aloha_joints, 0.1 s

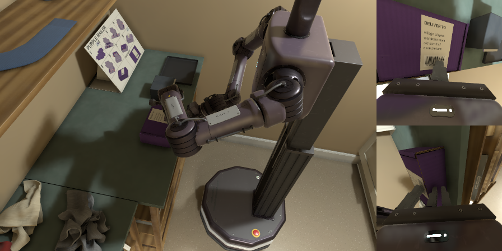R joints 26 35 -96 108 52 -50 138, 422 -32 846, 78 18 -60, -62 5 -79, 10. L joints 72 28 -99 95 -45 -15 149, 470 -33 880, 17 -43 -89, -3 -90 43, 0. Torso joints 803. Base. Camera 248 834 1823, 10 -65 -75, -98 -20 4
[1.248, 0.490, -1.732, 1.664, -0.784, -0.260, 2.592, 0.00, 0.453, 0.618, -1.675, 1.876, 0.907, -0.873, 2.405, 0.09, 0.803, 0.000, 0.000, 0.000]

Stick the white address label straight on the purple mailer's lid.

[1.291, 0.556, -1.706, 1.765, -0.858, -0.279, 2.638, 0.36, 0.447, 0.675, -1.691, 1.982, 0.980, -0.887, 2.328, 0.09, 0.803, 0.000, 0.000, 0.000]
